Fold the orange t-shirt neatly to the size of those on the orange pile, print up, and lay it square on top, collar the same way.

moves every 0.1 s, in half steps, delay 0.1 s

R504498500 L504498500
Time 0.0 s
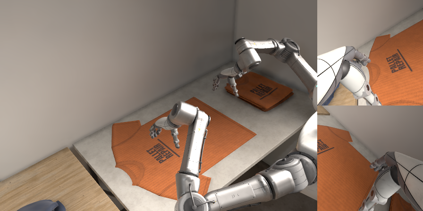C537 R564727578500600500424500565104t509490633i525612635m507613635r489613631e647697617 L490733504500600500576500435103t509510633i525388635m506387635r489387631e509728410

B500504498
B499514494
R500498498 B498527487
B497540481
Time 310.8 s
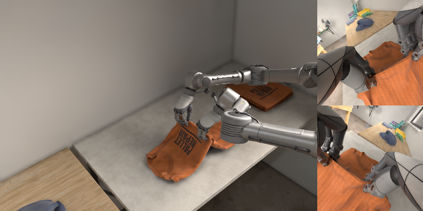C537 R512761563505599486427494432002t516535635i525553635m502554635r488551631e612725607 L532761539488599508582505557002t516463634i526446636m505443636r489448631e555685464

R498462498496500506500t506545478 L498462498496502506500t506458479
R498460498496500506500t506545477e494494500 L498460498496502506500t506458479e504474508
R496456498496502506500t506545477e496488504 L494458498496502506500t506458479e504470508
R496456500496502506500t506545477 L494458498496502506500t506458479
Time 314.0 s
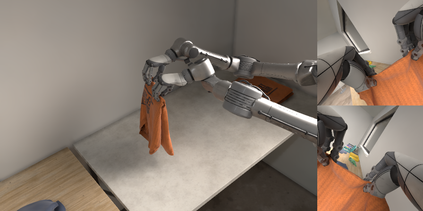C537 R470696564454584471422446468002t516536635i525554636m502554636r488551631e591706596 L479697535446584497582554519001t516462635i526447635m509444637r489448631e556653456

R474486497500508506500t506544478 L466486495500508506500t506457478
R478488497500508506500t506544478 L470488495500508506500t506457478
R488492497t506544478 L482492495t506457478
Rt506544478 L494496496500502502500t506457478
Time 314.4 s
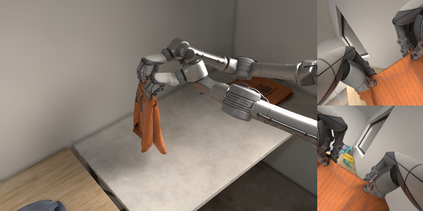C537 R464694565450582472423443472002t516536635i525554636m502554636r488551631e588705593 L472694535443582499581557514001t516462635i526447635m509444637r489448631e555654455

Rt506544478 Lt506457478
Rt506544478 Lt506457478
Rt506544478 Lt506457478
Rt506544478 Lt506457478
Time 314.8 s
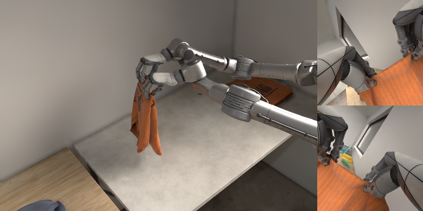C537 R464694565449582473423443472002t516536635i525554636m502554636r488551631e588705593 L472694535442582499581557514001t516462635i526447635m509444637r489448631e555654455

R502496494t506544478 Lt506457478
Rt506544478 L504496494t506457478
R504496494t506544478 Lt506457478
Rt506544478 Lt506457478
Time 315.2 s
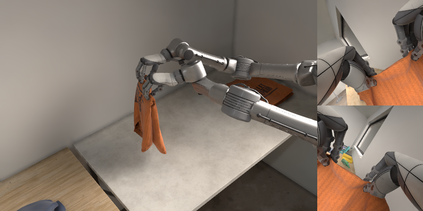C537 R464694564449582473423443472002t516536635i525554636m502554636r488551631e588705593 L472694535442582499581557514001t516462635i526447635m509444637r489448631e555654455

Rt506544478 Lt506457478
Rt506544478 Lt506457478
Rt506544478 Lt506457478
R502496496t506544478 Lt506457478
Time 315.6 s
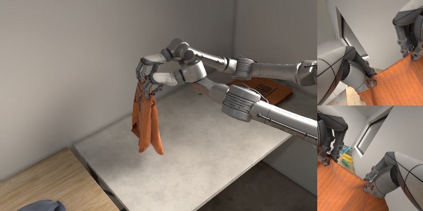C537 R464694564449582473423443472002t516536635i525554636m502554636r488551631e588705593 L472694535442582499581557514001t516462635i526447635m509444637r489448631e555654455

Rt506544478 Lt506457478
Rt506544478 Lt506457478
Rt506544478 L502498496t506457478m496516492
Rt506544478 Lt506457478
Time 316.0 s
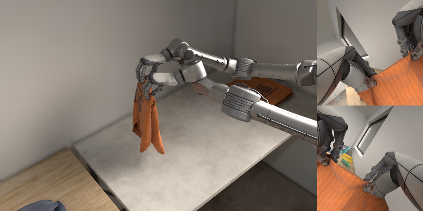C537 R464694564449582473423443472002t516536635i525554636m502554636r488551631e588705593 L472694535442582499581557514001t516462635i526447635m509444637r489448631e555654455

Rt506544478 Lt506457478
Rt506544478 Lt506457478
Rt506544478 Lt506457478
Rt506544478 Lt506457478
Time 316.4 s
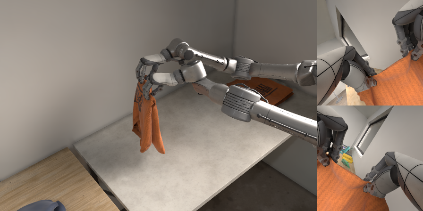C537 R464694564449582473423443472002t516536635i525554636m502554636r488551631e588705593 L472694535442582499581557514000t516462635i526447636m505445637r489448631e555654455

Rt506544478 Lt506457478
Rt506544478 Lt506457478
Rt506544478 Lt506457478
Rt506544478 Lt506457478
Rt506544478 Lt506457478
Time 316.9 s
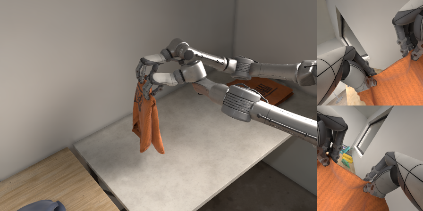C537 R464694564449582473423443472002t516536635i525554636m502554636r488551631e588705593 L472694535442582499581557514000t516462635i526447636m505445637r489448631e555654455

Rt506544478 Lt506457478
Rt506544478 Lt506457478
Rt506544478 Lt506457478
Rt506544478 Lt506457478 B500501496
Rt506544478 Lt506457478 B501502489
Rt506544478 Lt506457478 B503503479
Rt506544478 Lt506457478 B504504469
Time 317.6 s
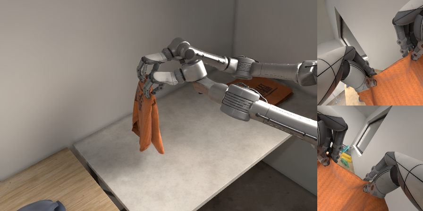C537 R466694570448582474422443475002t516536635i525554636m502554636r488551631e591705595 L473694540442582501581557511000t516462635i526447636m505445637r489448631e554654458

Rt506544478 Lt506457478 B505505459
Rt506544478 Lt506457478 B507507451
Rt506544478 Lt506457478 B508508443
Rt506544478 Lt506457478 B508509437
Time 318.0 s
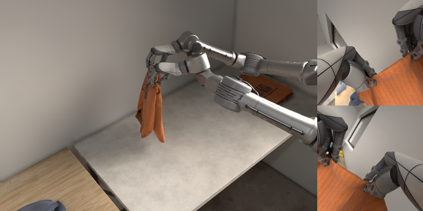C537 R478694596445582482419443486002t516536635i525554636m502554636r488551631e605705603 L481694566443582509582557500000t516462635i526446636m505445637r489448631e549654473

Rt506544478 Lt506457478 B509509430
Rt506544478 Lt506457478 B510510425
Rt506544478 Lt506457478 B511510421
Rt506544478 Lt506457478 B511511419
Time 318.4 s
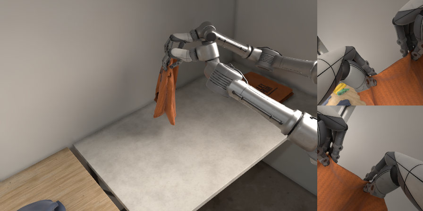C537 R504694632442582494418443504002t516536635i525554636m502554636r488551631e630705612 L500694602446582521580557482000t516462635i526446636m505445637r489448631e547654497

Rt506544478 Lt506457478 B511511417
Rt506544478 Lt506457478 B511511417
Rt506544478 Lt506457478 B511511418
Rt506544478 Lt506457478 B510511419
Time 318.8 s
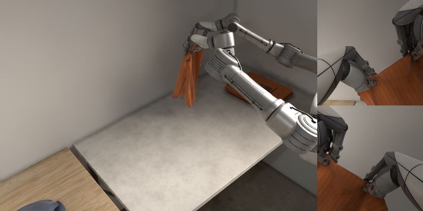C537 R541694665443582508422443523002t516536635i525554636m502554635r488551631e658705615 L530694637453582533574557464000t516462635i526446636m505445637r489448631e551654523

Rt506544478 Lt506457478 B510510423
Rt506544478 Lt506457478 B510509427
Rt506544478 Lt506457478 B509509433
Rt506544478 Lt506457478 B507508440
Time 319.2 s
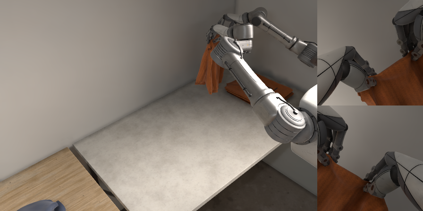C537 R581694686446582520428443540002t516536635i525554636m502554635r488551631e684705612 L564694661461582542564557449000t516462635i526446636m505445637r489448631e559654546

Rt506544478 Lt506457478 B507507447
Rt506544478 Lt506457478 B506506455
Rt506544478 Lt506457478 B505505464
Rt506544478 Lt506457478 B503504474
